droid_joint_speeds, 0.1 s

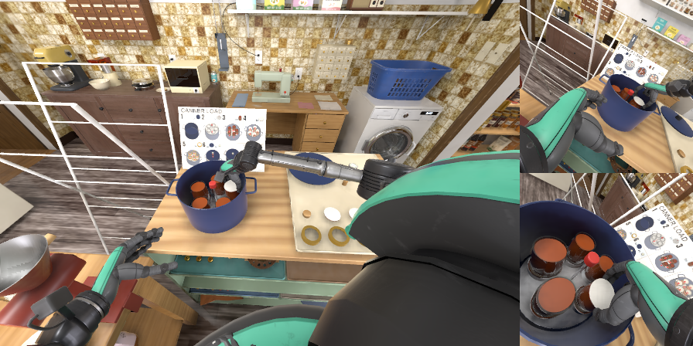R joints 42 50 -56 102 39 -59 34, 523 -197 108, 2 -4 -100, 97 24 1, 59, tips 15 10 124, 24 84 125, 6 83 125, -10 40 62, -21 40 56. L joints -25 25 -8 134 46 -39 43, 355 57 174, 13 -87 -47, -99 -14 -1, 90, tips 15 6 124, 21 -99 126, 4 -100 125, -12 -100 122, -28 -100 105. Torso joints 394. Base. Head -32 42. Camera 77 -44 599, 62 -39 -68, -52 -85 1

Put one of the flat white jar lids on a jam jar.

[0.00, 0.00, 0.00, 0.00, 0.00, 0.00, 0.00, 0.33, -0.001, -0.033, 0.000, 0.001, 0.033, 0.000, 0.000, 0.031, 0.003, 0.000, 0.000, 0.000, 0.000, 0.000, 0.000, 0.00, 0.00, 0.00, 0.00, 0.00, 0.00, 0.00, 0.06, 0.000, 0.000, 0.000, 0.000, 0.000, 0.000, 0.000, 0.000, 0.000, 0.000, 0.000, 0.000, 0.000, 0.000, 0.000, 0.000, 0.000, 0.000, 0.00, 0.00, 0.00]
